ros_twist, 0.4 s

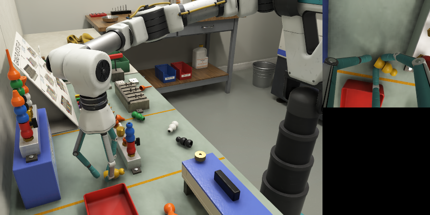R 652 -107 20, 0 0 -100, -91 42 0, 24, tips 0 -18 199, 17 9 199, -16 8 199. Base. Camera 796 452 510, -44 -77 -47, -87 50 -1

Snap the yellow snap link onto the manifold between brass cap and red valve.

twist: {linear: {x: 0.024, y: -0.010, z: -0.007}, angular: {x: 0.00, y: 0.00, z: 0.00}}
gripper: {position: 0.010}
thumb: {thumb_x: 0.000, thumb_y: 0.000, thumb_z: 0.000}
index: {index_x: 0.000, index_y: 0.000, index_z: 0.000}
middle: {middle_x: 0.000, middle_y: 0.000, middle_z: 0.000}
cmd_vel: {linear: {x: 0.000, y: 0.000}, angular: {z: 0.000}}
